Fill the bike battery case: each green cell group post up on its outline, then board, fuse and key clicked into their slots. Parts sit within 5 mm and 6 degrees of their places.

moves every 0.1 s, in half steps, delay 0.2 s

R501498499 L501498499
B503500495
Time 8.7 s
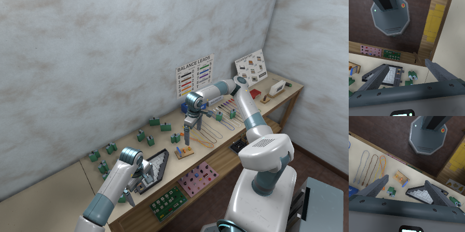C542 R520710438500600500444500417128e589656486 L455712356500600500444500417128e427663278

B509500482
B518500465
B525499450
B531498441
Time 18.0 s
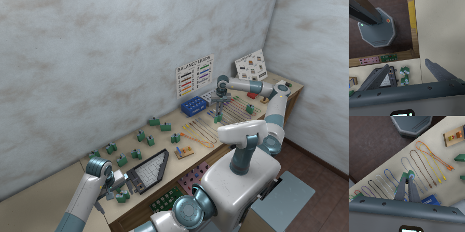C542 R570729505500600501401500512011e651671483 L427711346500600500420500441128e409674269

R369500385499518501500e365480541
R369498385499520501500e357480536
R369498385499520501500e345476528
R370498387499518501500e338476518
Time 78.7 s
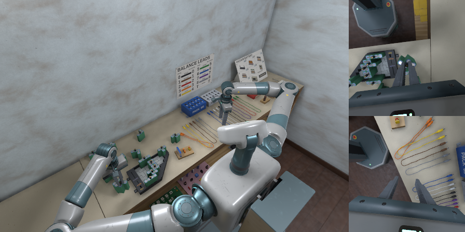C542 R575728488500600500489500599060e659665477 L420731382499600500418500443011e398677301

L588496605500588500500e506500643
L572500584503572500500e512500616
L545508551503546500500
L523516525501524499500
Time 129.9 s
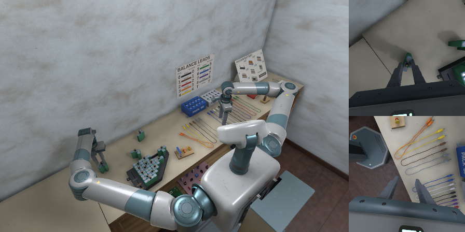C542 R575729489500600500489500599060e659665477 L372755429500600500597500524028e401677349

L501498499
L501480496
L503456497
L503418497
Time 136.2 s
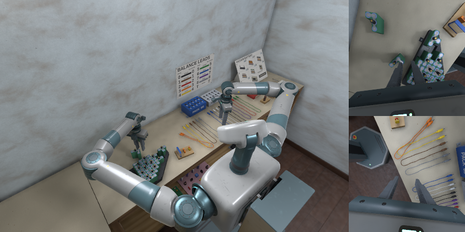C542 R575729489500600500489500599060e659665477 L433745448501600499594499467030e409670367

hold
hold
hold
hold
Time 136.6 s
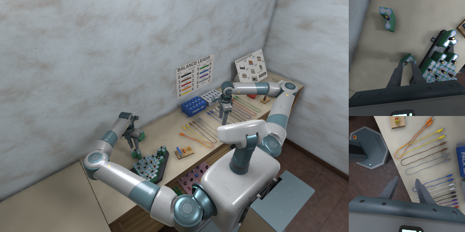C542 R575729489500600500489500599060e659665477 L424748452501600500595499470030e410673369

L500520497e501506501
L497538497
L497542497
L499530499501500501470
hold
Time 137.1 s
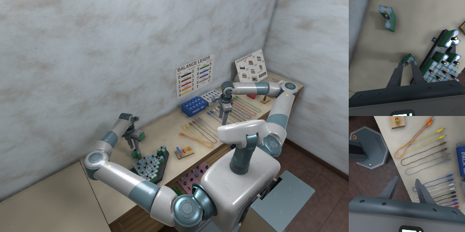C542 R575729489500600500489500599060e659665477 L424751452500600500595500470030e410674369

hold
hold
L500502497
L500482497
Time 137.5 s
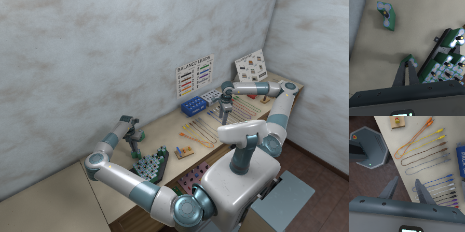C542 R575729489500600500489500599060e659665477 L424755452499600500595501470011e410675369

L503456497
L503414497
L510382495499498499500
L531374491500488500500
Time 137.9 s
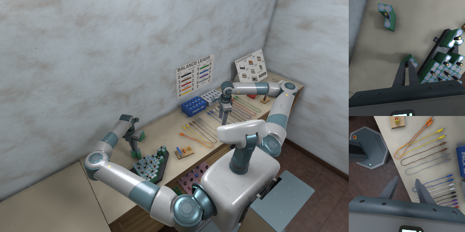C542 R575729489500600500489500599060e659665477 L424751453500600500595501470011e410674369

L562390484500476500500
L604426477500462500500
L632460470499452499500e516462515
L639484469500450497500e519470523
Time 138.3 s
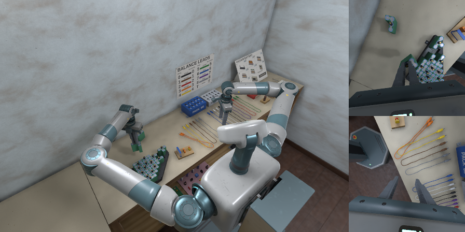C542 R575729489500600500489500599060e659665477 L430732451499600500598501478011e410664368

L622496472500454497500
L586506479499468499500
L548516487499482499500
L520526494
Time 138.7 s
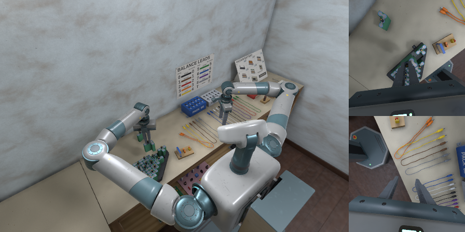C542 R575729489500600500489500599060e659665477 L452729447500600500600500506011e413658370

L507532496
L501524496
hold
hold
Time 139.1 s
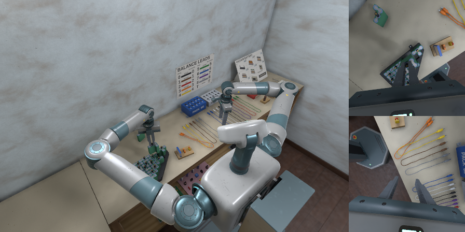C542 R575729489500600500489500599060e659665477 L456734446500600499599500511011e414659372

L500498497
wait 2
L500508497503498500500
L500520497
L500538497
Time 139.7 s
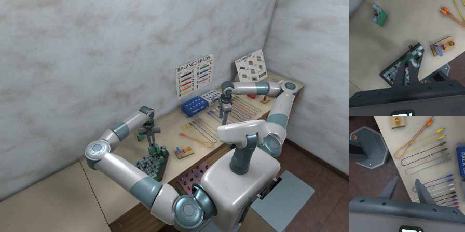C542 R575729489500600500489500599060e659665477 L456735446500600500599500511011e414660372

L500554497
L500566497
L500570497
L500562497
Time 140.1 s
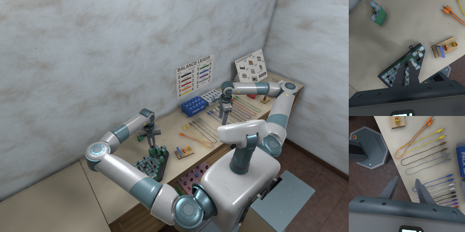C542 R575729489500600500489500599060e659665477 L456740446500600501599500512011e413664372

L500550497
L500530497
hold
hold
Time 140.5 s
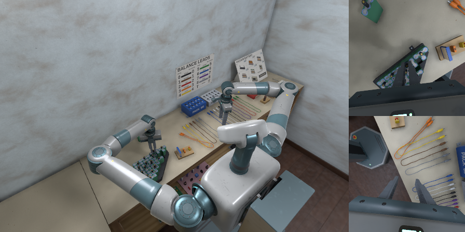C542 R575729489500600500489500599060e659665477 L456752446500600500599500512011e413670373

L500500497500500500500
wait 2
L500502497500500500510
L500502497500500500509
L500500497
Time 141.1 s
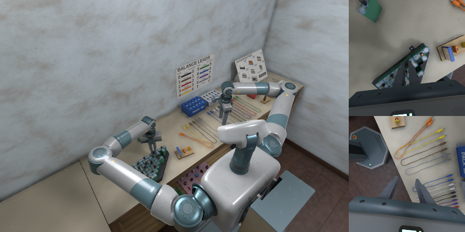C542 R575729489500600500489500599060e659665477 L456753446500600500599500512011e413671374

hold
L500486497
L501468499
L499452501
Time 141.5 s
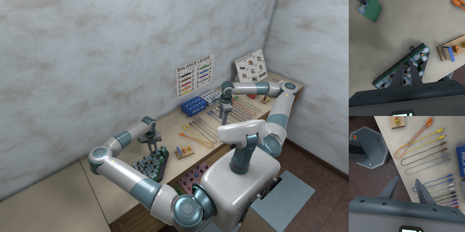C542 R575729489500600500489500599060e659665477 L456754446500600500599500512020e413672374

L496446504
L484454523504500501510e509474508
L465472555507498501500e513486518
L443486590510496501500
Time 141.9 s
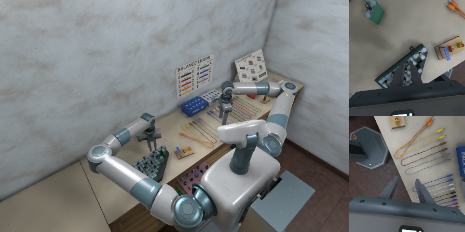C542 R575729489500600500489500599060e659665477 L456746447500600501599500512020e413668373

L425494618513496501500
L415498634514496502500
L410498643516496504500
L413502640516496504500
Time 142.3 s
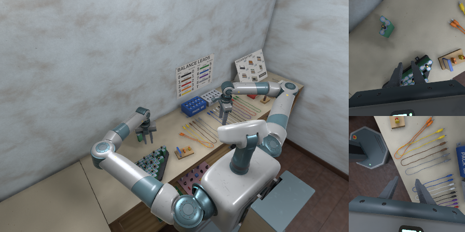C542 R575729489500600500489500599060e659665477 L448744460500600505599500513030e416667378

L418506631516496504500
L431512605514496502500
L451520572510498504500
L472522539507498504500
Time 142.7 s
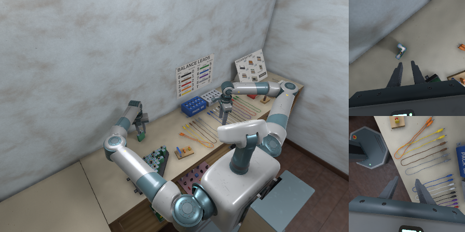C542 R575729489500600500489500599060e659665477 L432745486499599513599499516030e425672390

hold
L494506503
hold
hold
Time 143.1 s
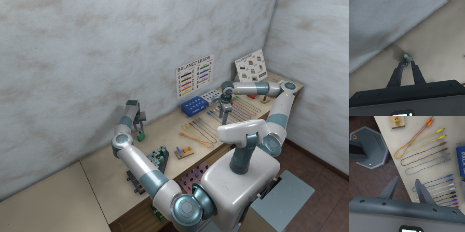C542 R575729489500600500489500599060e659665477 L428748493497599516599500517030e431676397

hold
L500518497
L500538497
L500542497
L500530497501500499470
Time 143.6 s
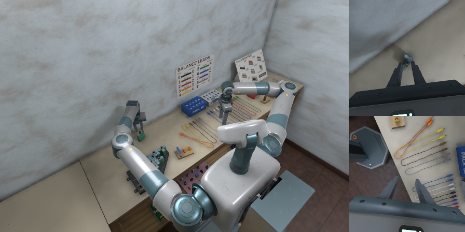C542 R575729489500600500489500599060e659665477 L427749494497599517599500517030e431676397

L500512497
hold
hold
L500496497
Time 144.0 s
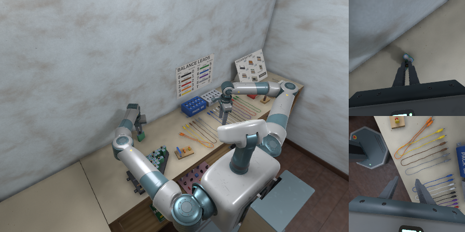C542 R575729489500600500489500599060e659665477 L427755494497598517599500517011e431680397

L500476497
L500448497
L501406496
L507378487500502500500
L523376467500506500500
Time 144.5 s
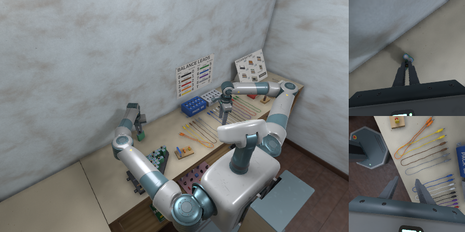C542 R575729489500600500489500599060e659665477 L427753494497598517599500517011e431678397

L542392441500510500500
L564430412500514500500e447444434
L579462390500518500500
L592486373499522499500
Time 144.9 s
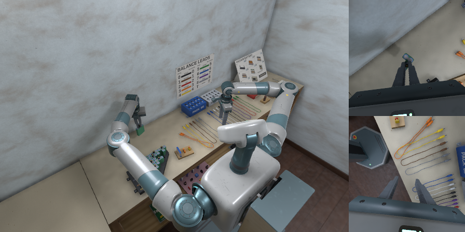C542 R575729489500600500489500599060e659665477 L430733490497598517599500514011e428667392

L602496362499524499500
L607498354497524497500
L608500352497524497500
L600498361499524499500
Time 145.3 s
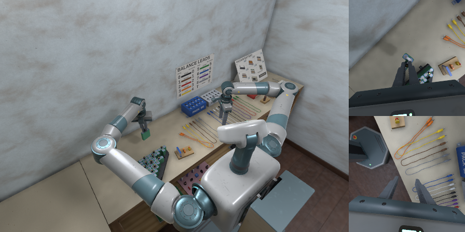C542 R575729489500600500489500599060e659665477 L444728471498598518600501503011e417661378

L588500377499520499500e477490454
L566506409499516499500
L541514442
L520524472
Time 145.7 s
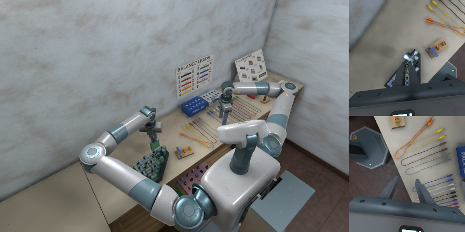C542 R575729489500600500489500599060e659665477 L460728450501598518600501491011e411659366

L508532488
L503528494
L501516496
L500504497
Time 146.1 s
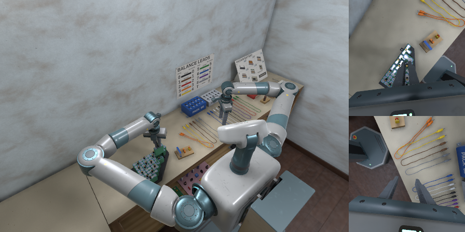C542 R575729489500600500489500599060e659665477 L466731441502598517599501485011e410660365

hold
hold
L499510499
L499524499
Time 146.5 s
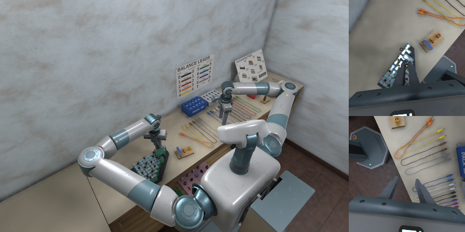C542 R575729489500600500489500599060e659665477 L467734441502598517599500485011e409661365

L499542499
L500556497
L498568496500500500500
L500572497e497538506
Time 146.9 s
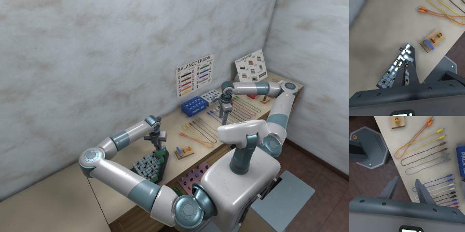C542 R575729489500600500489500599060e659665477 L466739441502599517599500485011e409664365

L500562497e502534510
L500548497
L500528497
hold
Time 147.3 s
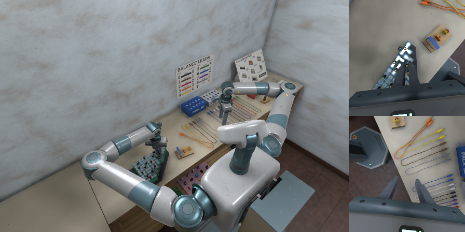C542 R575729489500600500489500599060e659665477 L466751441502599517599500485011e409670367

hold
hold
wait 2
L500500497500500500510
L500500497500500500509
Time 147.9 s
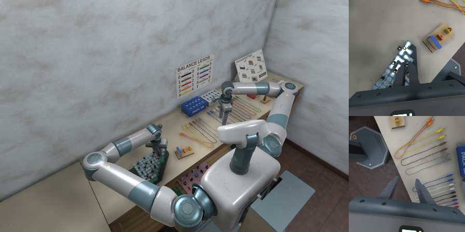C542 R575729489500600500489500599060e659665477 L466753441502599517599500485011e409672367

hold
hold
L500490497
L501476499
L504462498
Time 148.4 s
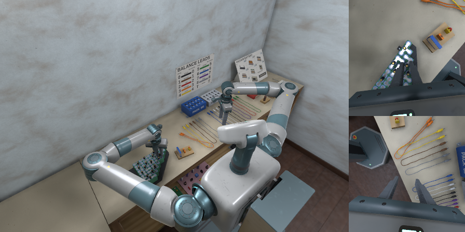C542 R575729489500600500489500599060e659665477 L466754441502599517599500485020e409673367

L508456500500496500500
L529464508497486500506
L557476521492470500500
L593490532484452499500e570478607
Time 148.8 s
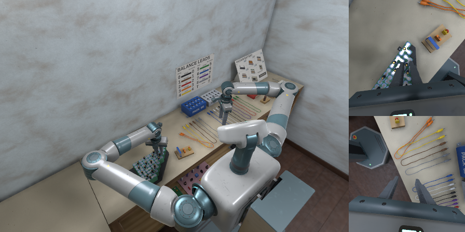C542 R575729489500600500489500599060e659665477 L467749441502599517599500486020e409670367

L620496544480438498500
L630498545480434498500
L620498541483438498500
L590508530487454496500
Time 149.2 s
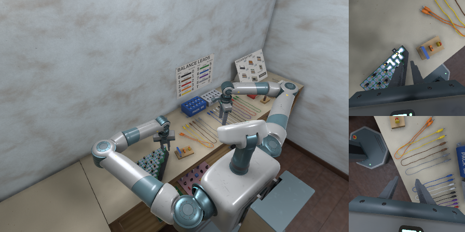C542 R575729489500600500489500599060e659665477 L477746445500599511600499505026e419666382

L553528517493472496500
L524544506497486497500
L508552500
L504542498
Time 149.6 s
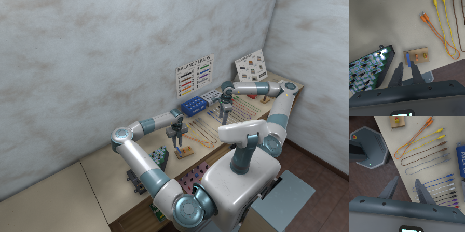C542 R575729489500600500489500599060e659665477 L497748452500600500592500539026e433667397

L501524499
hold
hold
hold
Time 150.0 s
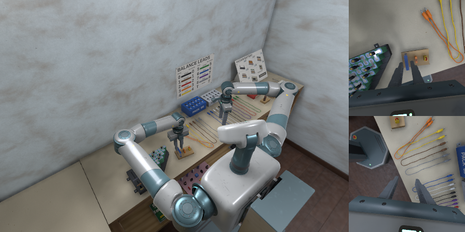C542 R575729489500600500489500599060e659665477 L498755453500600500591500541026e434672399

hold
hold
L499520499
L499542499
L498548496
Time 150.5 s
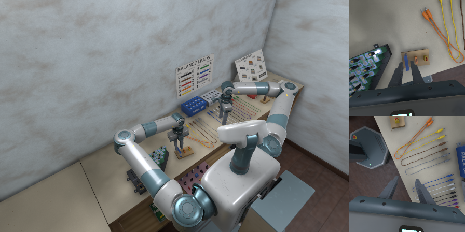C542 R575729489500600500489500599060e659665477 L498756453500600500591500541026e434672399

L500538497
L500520497
L500508497
hold
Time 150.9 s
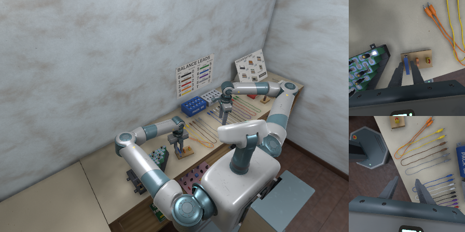C542 R575729489500600500489500599060e659665477 L498763453500600500591500541026e434677399

L500500497500500500474
hold
hold
hold
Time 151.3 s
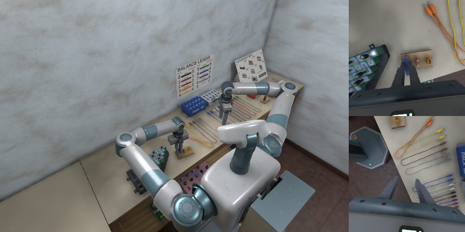C542 R575729489500600500489500599060e659665477 L498764453500600500591500541011e434677399

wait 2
L500492497
L501482499
L501462499
L501442499
L501414499
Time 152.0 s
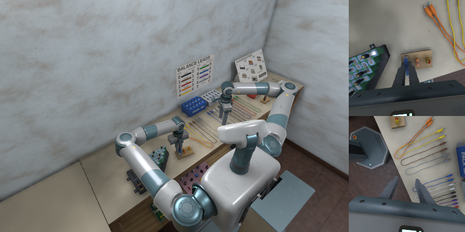C542 R575729489500600500489500599060e659665477 L498762453500600500591500541011e434677399

L500394497
L493398493
L481420485500498500500e488448481
L449452469500496500500
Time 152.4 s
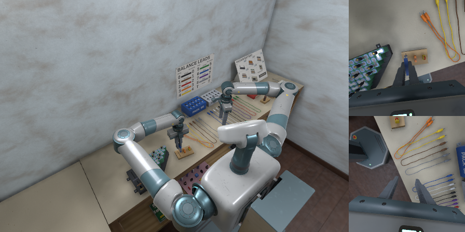C542 R575729489500600500489500599060e659665477 L498748453500600500591500541011e434670398

L415476450500492500500
L379492430500490500500
L359498420500488500500
L349498413500488500500
